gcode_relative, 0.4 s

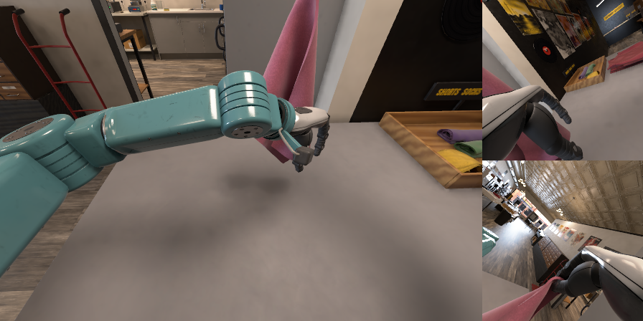R 584 -104 1287, 22 53 -82, 32 75 57, 0, tips 17 40 126, 22 51 126, 7 49 126. L 493 -154 1024, 11 -36 -93, -66 67 -34, 61, tips 12 -1 125, 21 -49 123, 4 -103 125. Base. Head 0 43. Camera 186 0 1284, 73 0 -68, 0 -100 0

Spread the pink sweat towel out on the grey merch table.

T1 G91 G1 X0.0 Y0.0 Z0.0 A0.0 B0.0 C0.0 S0.1
T2 G91 G1 X0.0 Y0.0 Z0.0 A0.0 B0.0 C0.0 S61.4
